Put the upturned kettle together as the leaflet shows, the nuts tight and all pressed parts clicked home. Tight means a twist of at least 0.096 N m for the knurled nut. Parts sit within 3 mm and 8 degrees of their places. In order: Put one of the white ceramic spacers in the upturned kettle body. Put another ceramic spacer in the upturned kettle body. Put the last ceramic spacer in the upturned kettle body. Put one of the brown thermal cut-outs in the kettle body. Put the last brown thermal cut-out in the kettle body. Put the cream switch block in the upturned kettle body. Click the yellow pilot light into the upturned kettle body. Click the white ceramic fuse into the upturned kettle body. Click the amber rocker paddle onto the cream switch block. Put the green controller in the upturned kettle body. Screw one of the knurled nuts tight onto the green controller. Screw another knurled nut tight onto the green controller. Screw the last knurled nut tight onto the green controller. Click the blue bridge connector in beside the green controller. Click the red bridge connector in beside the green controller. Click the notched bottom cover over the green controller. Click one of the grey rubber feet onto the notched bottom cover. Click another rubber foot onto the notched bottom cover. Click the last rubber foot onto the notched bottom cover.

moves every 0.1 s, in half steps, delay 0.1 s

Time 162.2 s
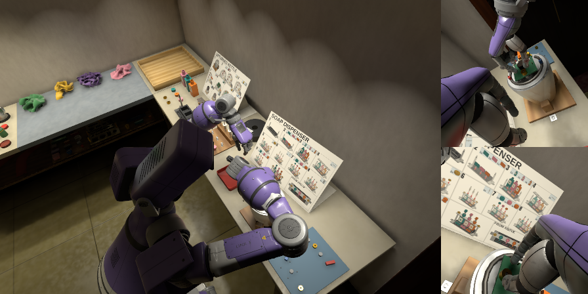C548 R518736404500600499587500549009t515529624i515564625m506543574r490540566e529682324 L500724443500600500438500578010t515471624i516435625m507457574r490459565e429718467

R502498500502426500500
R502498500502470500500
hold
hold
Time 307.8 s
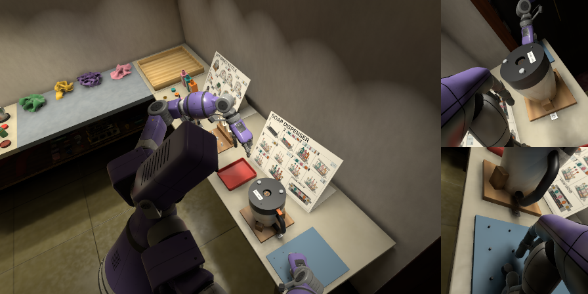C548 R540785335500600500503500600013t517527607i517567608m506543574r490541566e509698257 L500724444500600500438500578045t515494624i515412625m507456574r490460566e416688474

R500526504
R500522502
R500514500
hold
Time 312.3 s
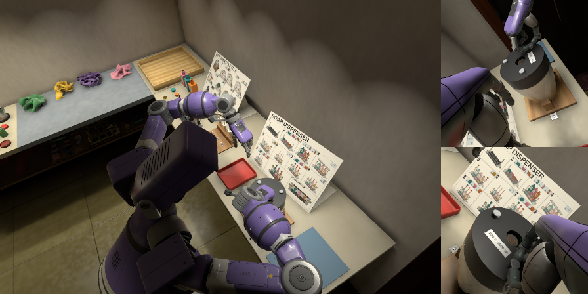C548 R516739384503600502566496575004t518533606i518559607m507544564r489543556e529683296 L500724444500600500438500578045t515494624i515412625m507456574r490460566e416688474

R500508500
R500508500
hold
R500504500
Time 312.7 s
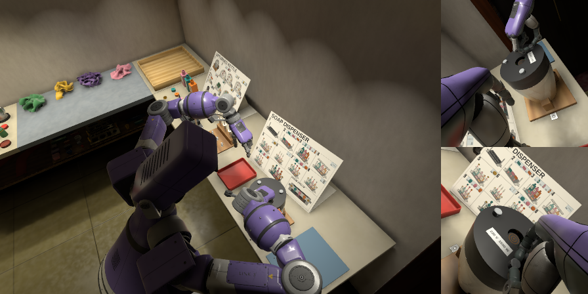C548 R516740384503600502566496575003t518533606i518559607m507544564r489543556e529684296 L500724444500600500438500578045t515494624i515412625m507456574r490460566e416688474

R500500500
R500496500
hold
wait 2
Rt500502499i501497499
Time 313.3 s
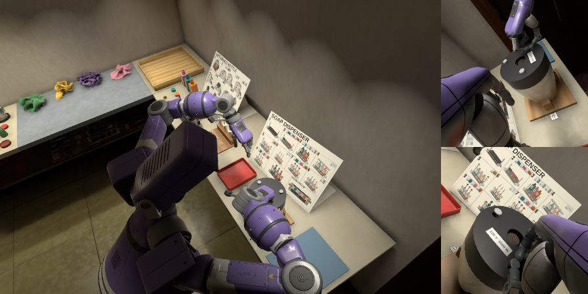C548 R516740384503600502566496575004t518533607i518559608m507544564r489543556e529683296 L500724444500600500438500578045t515494624i515412625m507456574r490460566e416688474

Rt500500499i500499500
Rt500499500i500501500
Rt500498500i500502499
Rt500497500i500502499
Rt500497500i500503500
Rt499492501i498509500m500499504r500499504
Rt499490501i498512500m500499507r500499505
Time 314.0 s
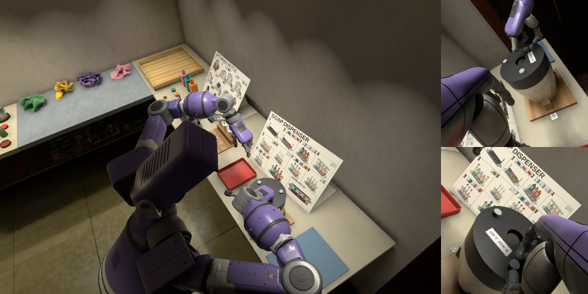C548 R516739384503600502566496575010t518529607i518563607m507544564r489543556e529683296 L500724444500600500438500578045t515494624i515412625m507456574r490460566e416688474

Rt499491501m500499507r501499505
Rt499496499m500500506r501499505
Ri500502500r500499505
Rm500500503r500499504
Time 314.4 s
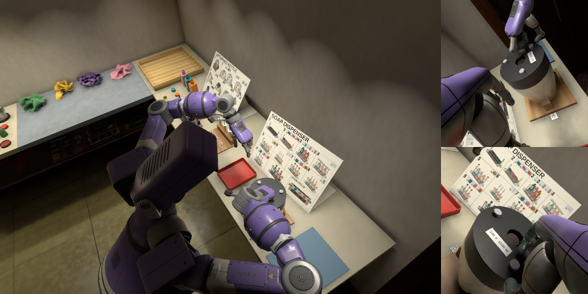C548 R516739384503600502566496575024t517519607i516574607m507543572r490541563e529683296 L500724444500600500438500578045t515494624i515412625m507456574r490460566e416688474

R500490500
R500472500
R506458488
R519450471
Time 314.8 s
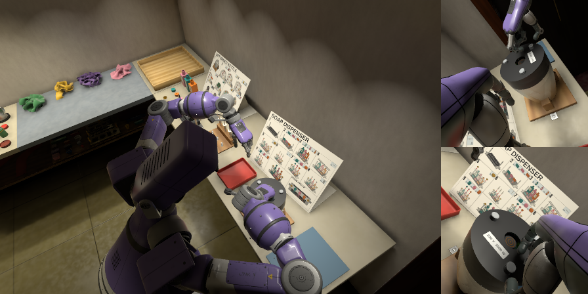C548 R516736384503600502566496575024t516519606i517575607m507543574r490540566e529682296 L500724444500600500438500578045t515494624i515412625m507456574r490460566e416688474

R532446449498500502500
R539446436
R545444428498500504500e458488410
R545446428e456490414
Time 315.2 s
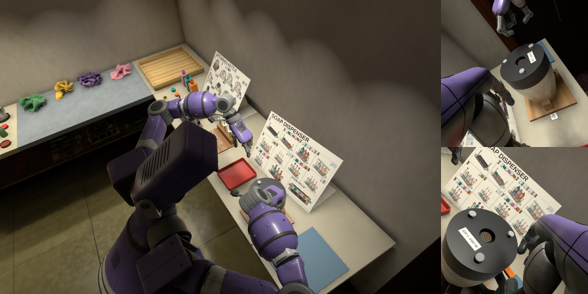C548 R523725373502600501566497575024t516519606i517575607m507543574r490540566e525679282 L500724444500600500438500578045t515494624i515412625m507456574r490460566e416688474

R541450434498500502500
R534458443498500502500
R522472463498500502500
R511488484
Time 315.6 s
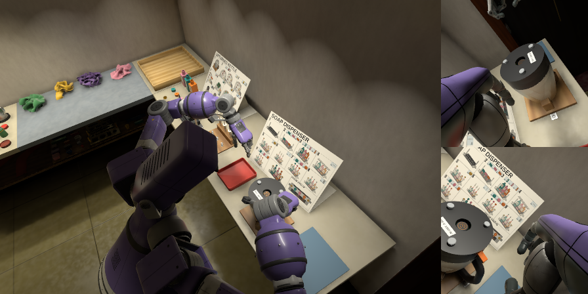C548 R531715360500600501566499575024t516519606i517575607m507543574r490540566e516678267 L500724444500600500438500578045t515494624i515412625m507456574r490460566e416688474

hold
hold
hold
hold
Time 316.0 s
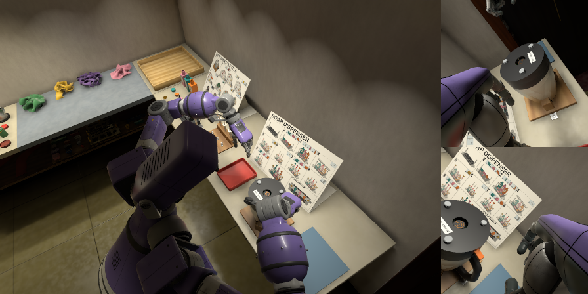C548 R531714359500600500566500575024t516519606i517575607m507543574r490540566e515678266 L500724444500600500438500578045t515494624i515412625m507456574r490460566e416688474

hold
R500500500
hold
hold
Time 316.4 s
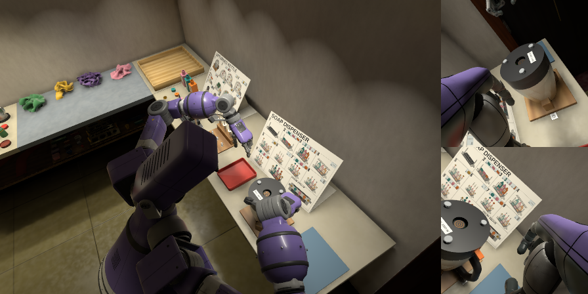C548 R531714359500600500566500575024t516519606i517575607m507543574r490540566e516678266 L500724444500600500438500578045t515494624i515412625m507456574r490460566e416688474

hold
hold
hold
hold
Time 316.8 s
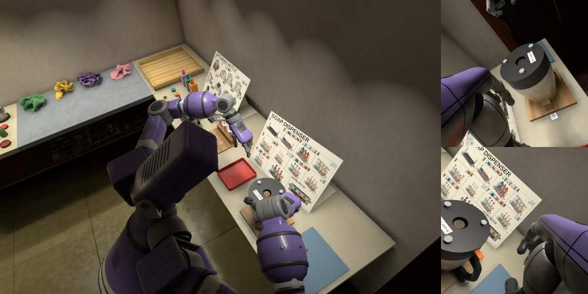C548 R531714359500600500566500575024t516519606i517575607m507543574r490540566e516678266 L500724444500600500438500578045t515494624i515412625m507456574r490460566e416688474

done
